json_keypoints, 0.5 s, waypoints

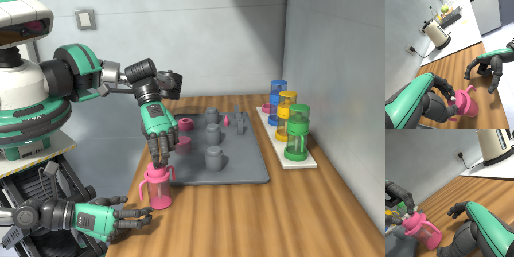R 547 27 46, -2 94 -34, 100 3 0, 74, tips 15 2 124, 24 91 125, 6 91 125, -10 40 66, -22 39 60. L 536 117 130, 1 -1 -100, -93 38 -1, 18, tips 15 -30 125, 24 -63 125, 6 -63 125, -10 -40 66, -21 -39 60. Base. Camera 1083 -320 516, -63 66 -41, 74 67 -5
{"right": {"points": [549.9, -85.7, 86.9, 500.2, 26.0, 46.0, 594.2, 28.4, 46.3], "thumb": [14.9, 2.1, 124.1], "index": [24.2, 91.0, 125.0], "middle": [6.1, 91.2, 125.0], "ring": [-10.1, 40.2, 65.8], "little": [-21.5, 39.1, 60.2]}, "left": {"points": [535.3, 119.1, 249.7, 518.5, 124.6, 129.5, 554.0, 110.1, 130.0], "thumb": [14.9, -30.1, 124.5], "index": [23.7, -63.4, 125.5], "middle": [6.2, -63.5, 125.2], "ring": [-10.1, -40.0, 66.0], "little": [-21.2, -38.9, 59.6]}, "base": [0.0, 0.0, 0.000]}

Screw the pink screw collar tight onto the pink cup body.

{"right": {"points": [549.9, -85.7, 87.2, 500.1, 26.0, 46.3, 594.4, 28.3, 46.6], "thumb": [15.2, 1.8, 124.0], "index": [24.1, 90.4, 125.0], "middle": [6.1, 90.5, 125.0], "ring": [-10.2, 40.3, 65.7], "little": [-21.4, 38.8, 60.2]}, "left": {"points": [506.7, 175.2, 263.9, 463.6, 175.4, 143.5, 551.9, 173.0, 144.3], "thumb": [14.8, -4.9, 124.6], "index": [23.7, -88.9, 125.6], "middle": [6.3, -89.0, 125.3], "ring": [-10.1, -39.9, 66.1], "little": [-20.9, -38.9, 59.5]}}
